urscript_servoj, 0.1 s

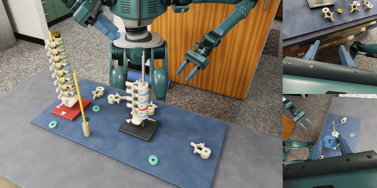R joints 117 32 -107 66 -30 72 -60, 565 -91 416, 3 71 -70, 100 -4 0, 45. L joints 93 83 -126 131 -98 20 -19, 357 199 113, 35 -62 -70, -87 -49 0, 55. Torso joints 383. Base. Camera 1246 -26 701, -79 3 -61, 3 100 0
servoj([2.0361, 0.5644, -1.8610, 1.1462, -0.5315, 1.2628, -1.0441]) # right
rq_move(151) # right
servoj([1.6261, 1.4411, -2.1997, 2.2856, -1.7051, 0.3574, -0.3306]) # left
rq_move(127) # left
set_torso([0.383])
set_base([0.000, 0.000, 0.0000])

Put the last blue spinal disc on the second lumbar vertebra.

servoj([2.0568, 0.5542, -1.9086, 1.2766, -0.5929, 1.0427, -0.8644]) # right
rq_move(168) # right
set_base([0.000, 0.000, 0.0002])
